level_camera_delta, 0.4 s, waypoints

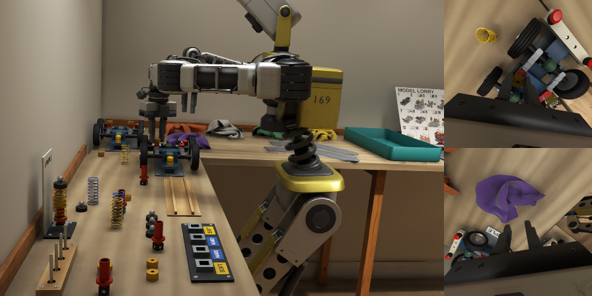R -115 234 1788, 0 100 0, 85 0 -53, 29. L -191 292 1463, 0 100 0, 81 0 59, 23. Base. Camera 384, 1 21 98, 100 -7 0

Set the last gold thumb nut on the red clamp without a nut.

R500500500 L500496500500500500511 B500500500
